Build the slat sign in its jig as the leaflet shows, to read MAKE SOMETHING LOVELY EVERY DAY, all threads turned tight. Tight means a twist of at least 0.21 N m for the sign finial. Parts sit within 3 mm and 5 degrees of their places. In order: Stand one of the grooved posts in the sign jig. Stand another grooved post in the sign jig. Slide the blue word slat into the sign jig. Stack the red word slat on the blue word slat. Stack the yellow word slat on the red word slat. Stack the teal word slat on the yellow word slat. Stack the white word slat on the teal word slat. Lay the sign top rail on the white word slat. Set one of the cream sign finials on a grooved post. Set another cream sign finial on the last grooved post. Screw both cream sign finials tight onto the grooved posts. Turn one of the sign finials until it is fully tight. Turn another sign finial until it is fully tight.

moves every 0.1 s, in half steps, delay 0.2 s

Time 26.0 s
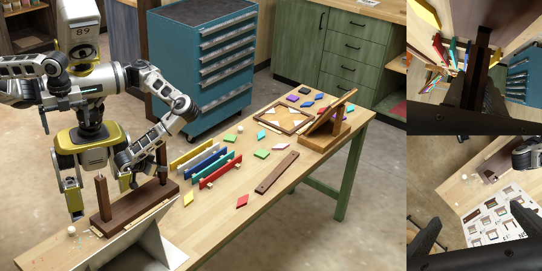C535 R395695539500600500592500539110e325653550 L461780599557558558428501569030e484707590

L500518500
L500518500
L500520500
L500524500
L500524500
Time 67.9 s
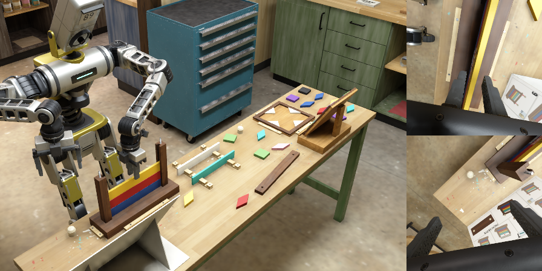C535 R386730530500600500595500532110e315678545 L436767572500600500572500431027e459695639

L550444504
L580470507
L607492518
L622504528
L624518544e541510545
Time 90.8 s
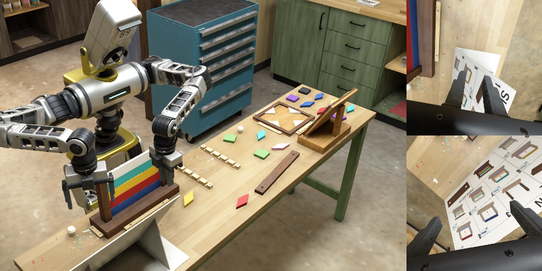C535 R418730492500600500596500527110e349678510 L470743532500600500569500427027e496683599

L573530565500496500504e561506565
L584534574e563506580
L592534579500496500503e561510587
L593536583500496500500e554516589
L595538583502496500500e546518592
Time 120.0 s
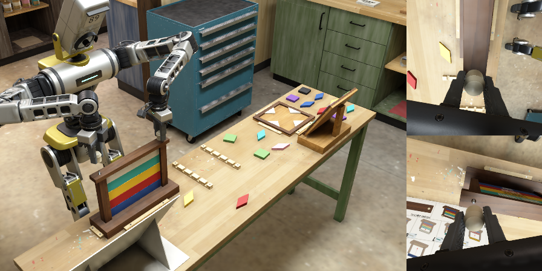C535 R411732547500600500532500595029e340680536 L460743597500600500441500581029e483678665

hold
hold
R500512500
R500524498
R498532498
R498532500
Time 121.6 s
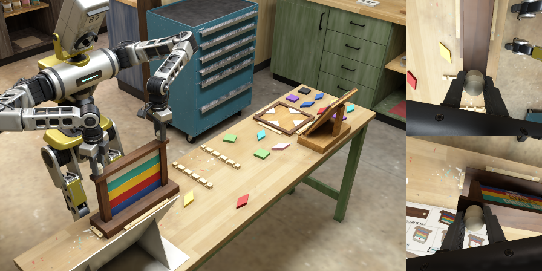C535 R411743547500600500532500595029e340684535 L460743598500600500441500581029e483678665

R500508500500548500500 L500508500500548500500
R500504500500590500500 L500504500500590500500
R500504500502612500500 L502504500500612500500e506516501
R500504500502616500500 L502504500500616500500
R500504500500616500500e502486504 L500504500500616500500
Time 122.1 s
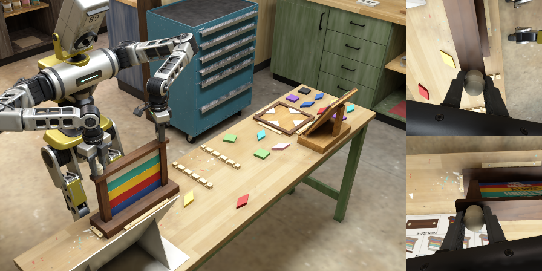C535 R411744547500600500562500579029e340684535 L460744598501600500471500596029e484680665

R500504500500616500500 L500504500500616500500
R500504500502616500500 L502504500500616500500e504512502
R500504500502616500500 L502504500500616500500
R500504498500618500500 L500504500500618500500
R500504498500618500500e502488504 L500504500502618500500e502512498
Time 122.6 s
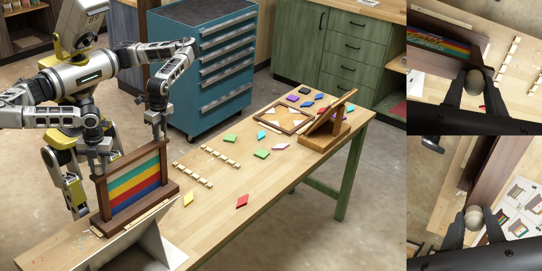C535 R411744547500600500599500483029e341681536 L460744598500600499570500571029e485684665

R500504500500616500500 L502504500502616500500
R500504500500616500500 L502504500500616500500
R500504498500616500500 L502504500500616500500e502512498
R500504498500616500500 L500504500500616500500
R500504498500616500500e503482506 L500504500500616500500
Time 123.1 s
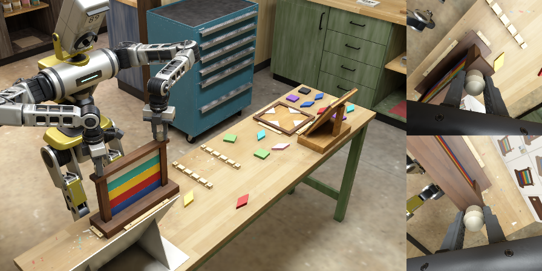C535 R411744547500600500532500405029e341679536 L460744598500600499596500472029e486688665

R500504500500616500500 L500504500500618500500
R500504500500618500500 L502504500500618500500e500506498
R500504500502618500500 L502504500500616500500
R500504498502616500500 L502504500500616498500
R500504498500616500500e503484506 L502504500500616500500e500508498
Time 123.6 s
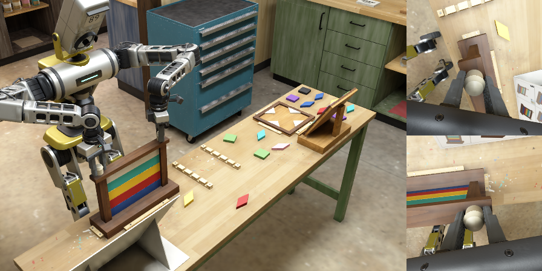C535 R411744547500600499431500427029e341675538 L460744598499600500520500402029e486690665

R500504500500616500500 L500504500500616500500
R500504500500616500500e500504498 L500504500500616500500
R500504500502616500500 L500504500500616500500
R500504498502612500500 L500504498500612500500
R500504500500588500500 L502504500500588500500e500500500
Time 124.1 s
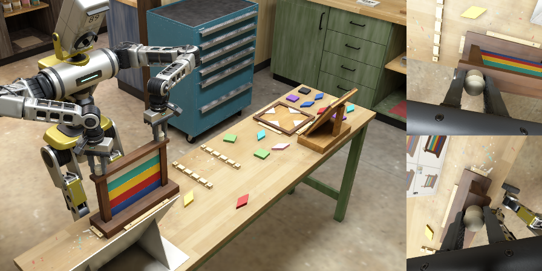C535 R411744547500600499403500526029e342672539 L460744598500600500424500436029e487692665

R500504500500558500500 L502504500500560500500
R500504500500530500500 L502504500500530500500
R500504498
L500504500500502500500
hold
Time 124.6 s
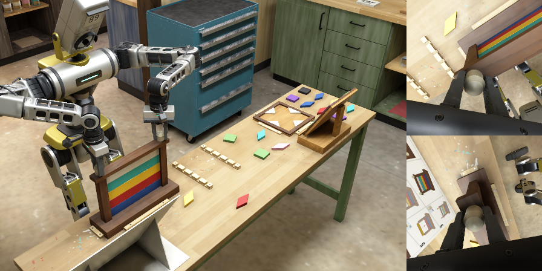C535 R411744547500600500441500581029e342671539 L460744598500600500400500499029e487693665

R500500500 L500500500
hold
hold
hold
R500500500500500500514 L502500500500500500514
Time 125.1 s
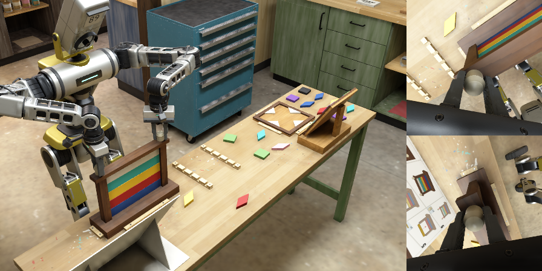C535 R411744547500600500442500582029e342671539 L460744598500600500400500500029e487693665

hold
hold
hold
R500500500500496500500 L498500500500496500500
R500500498500462500500 L500500498500462500500
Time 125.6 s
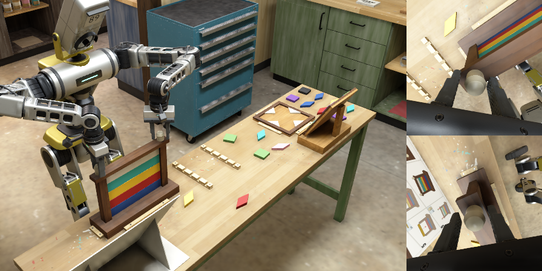C535 R411744547500600500442500582043e342671539 L460744598500600500400500500043e487693665

R500500498500418500500 L500500498500418500500
R500500500500392500500 L500500498500392500500e498492498
R500500500498386500500 L500500500500386500500
R500500500498386500500e496510496 L500500500500386500500
R500500500500386500500 L500500500500386500500
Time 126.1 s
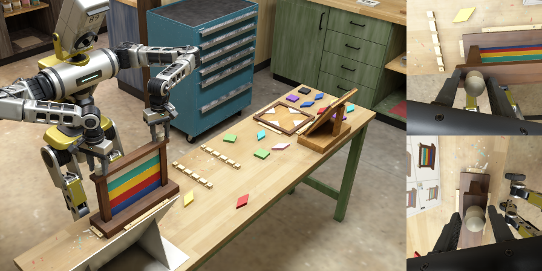C535 R411744547500600500405500533043e342674538 L460744597500600500419500441043e487692664

R500500500500386500500 L500500500500384500500e498488500
R500500500500386500500 L500500500500384500500
R500500500500384500500e496512496 L500500500500386500500
R502500500500384500500 L500500500500386500500
R500502500500386500500 L500500500500386500500e498486502
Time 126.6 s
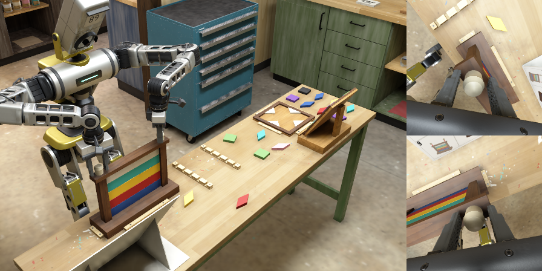C535 R411744547500600500426500433043e341677537 L460744597500600500513500401043e486690665

R500502500500386500500e498508498 L500500500500386500500
R500500500500386500500 L500500500500386500500
R500498500500386500500 L500500500500386500500
R500500500500386500500 L500500500500386500500e498490500
R500502500500386500500 L500500500500386500500
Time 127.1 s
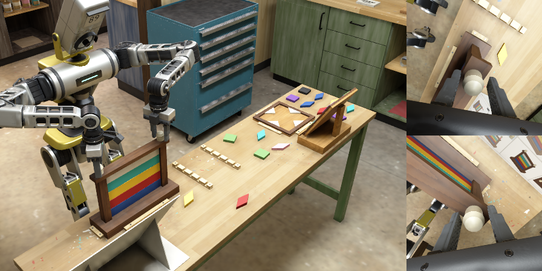C535 R412744547500600500524500403043e341680536 L460744597500600500593500464043e486687665

R500500500500386500500e500504498 L500500500500384502500e496484502
R500500500500386500500 L500500500500384502500
R500500500500384500500 L500500500500386500500
R500500500500384500500 L500500500500386500500e496486500
R500500500500386500500 L500500500500386500500
